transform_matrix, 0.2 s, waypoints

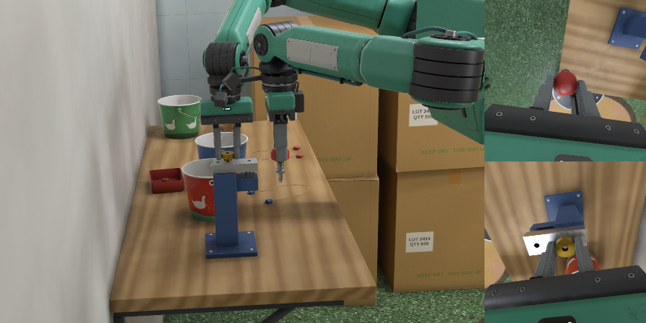R 618 -87 224, 0 0 -100, 99 -14 0, 28. L 562 142 292, -1 0 -100, -18 -98 0, 34. Base. Camera 941 1497 734, -21 -93 -31, -97 23 -3
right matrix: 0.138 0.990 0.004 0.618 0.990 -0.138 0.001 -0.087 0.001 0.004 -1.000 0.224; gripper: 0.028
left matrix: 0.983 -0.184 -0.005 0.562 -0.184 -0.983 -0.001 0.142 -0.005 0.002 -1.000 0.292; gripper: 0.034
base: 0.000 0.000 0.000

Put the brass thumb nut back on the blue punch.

right matrix: 0.145 0.989 0.003 0.618 0.989 -0.145 0.000 -0.087 0.000 0.003 -1.000 0.222; gripper: 0.000
left matrix: 0.983 -0.184 -0.005 0.562 -0.184 -0.983 -0.002 0.142 -0.005 0.003 -1.000 0.292; gripper: 0.024
